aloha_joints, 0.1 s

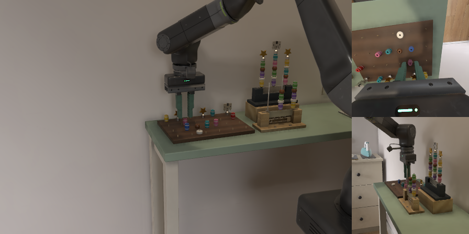R joints -43 42 76 0 63 39, 507 322 889, 0 0 -100, -6 100 0, 21. Torso joints 387. Camera -578 575 1262, 93 -19 -33, -21 -98 -1
[-0.743, 0.727, 1.319, -0.003, 1.097, 0.682, 0.19, 0.387]

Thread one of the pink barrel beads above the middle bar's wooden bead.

[-0.742, 0.743, 1.331, -0.003, 1.069, 0.681, 0.19, 0.387]
